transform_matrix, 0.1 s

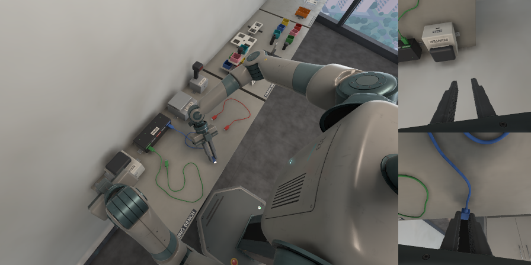R 356 -127 45, -61 26 -75, -39 -92 0, 17. L 588 252 310, 70 0 -71, -1 100 0, 30. Base. Camera 265 214 935, 23 -42 -88, -83 -55 4
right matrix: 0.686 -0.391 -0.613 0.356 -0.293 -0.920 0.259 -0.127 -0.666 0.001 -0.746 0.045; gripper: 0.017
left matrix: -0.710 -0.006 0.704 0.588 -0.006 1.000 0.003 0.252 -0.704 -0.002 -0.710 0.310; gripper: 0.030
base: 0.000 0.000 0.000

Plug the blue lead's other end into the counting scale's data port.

right matrix: 0.607 -0.579 -0.544 0.372 -0.432 -0.816 0.385 -0.144 -0.667 0.001 -0.745 0.052; gripper: 0.000
left matrix: -0.710 -0.006 0.704 0.588 -0.005 1.000 0.004 0.251 -0.704 -0.001 -0.710 0.311
